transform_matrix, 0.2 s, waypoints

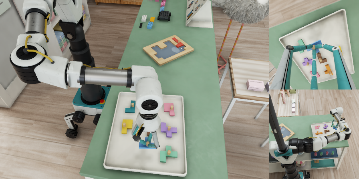R 523 -592 904, 0 0 -100, -67 75 0, 7, tips 0 -12 198, 7 5 198, -7 5 198. Base. Camera 573 -977 1660, -15 65 -75, 98 19 -3
matrix: -0.746 -0.666 0.001 0.523 -0.666 0.746 -0.002 -0.592 0.000 -0.002 -1.000 0.904; gripper: 0.007; thumb: 0.000 -0.012 0.198; index: 0.007 0.005 0.198; middle: -0.007 0.005 0.198
base: 0.000 0.000 0.000

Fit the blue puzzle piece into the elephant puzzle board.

matrix: -0.864 -0.504 0.000 0.532 -0.504 0.864 -0.001 -0.527 0.001 -0.001 -1.000 0.918; gripper: 0.016; thumb: 0.000 0.006 0.191; index: -0.016 -0.009 0.186; middle: 0.016 -0.009 0.186
